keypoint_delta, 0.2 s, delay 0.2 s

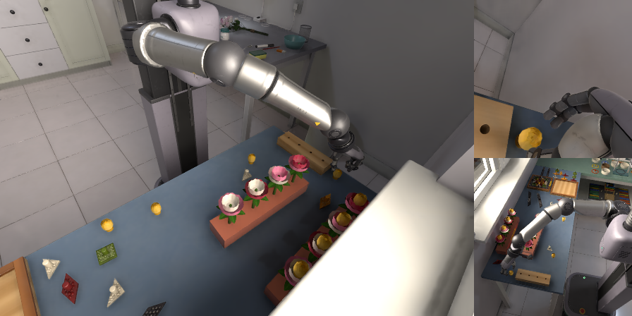R 349 500 487, 0 100 0, 99 0 14, 36, tips 12 16 105, 20 64 105, 5 64 105, -8 34 56. Base. Camera 549, 4 70 71, 100 -6 0

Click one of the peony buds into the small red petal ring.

R499517500510500503490499500t500505500i500495500m500495500r500500500
